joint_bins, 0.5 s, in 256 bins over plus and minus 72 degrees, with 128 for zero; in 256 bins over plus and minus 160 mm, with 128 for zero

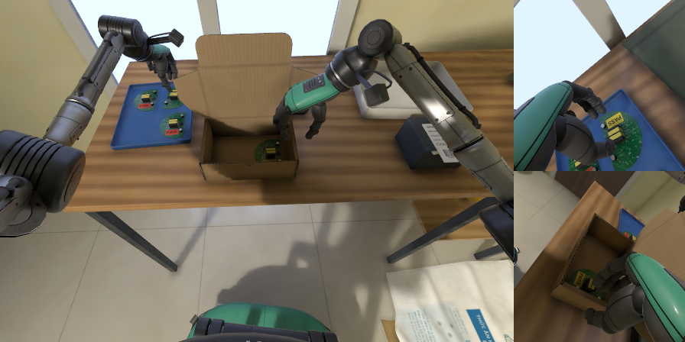R joints 58 25 -43 86 79 -86 -50, 514 -41 877, -1 0 -100, -5 100 0, 33, tips 15 23 125, 21 71 125, 4 71 125, -12 72 122, -27 74 109. L joints 63 24 -23 51 28 -61 9, 728 331 843, 3 0 -100, -99 -11 -3, 39, tips 15 -20 124, 24 -74 125, 6 -74 125, -10 -40 66, -21 -39 59. Torso joints 225. Base. Head 6 47. Camera 140 8 1264, 56 7 -82, 10 -99 -1

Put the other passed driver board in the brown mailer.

128 128 128 128 128 128 128 90 128 128 128 128 128 128 128 128 128 128 128 128 128 128 128 125 126 128 121 129 138 124 83 128 124 128 128 131 128 128 132 128 128 128 128 128 128 128 128 128 128 128 128 128
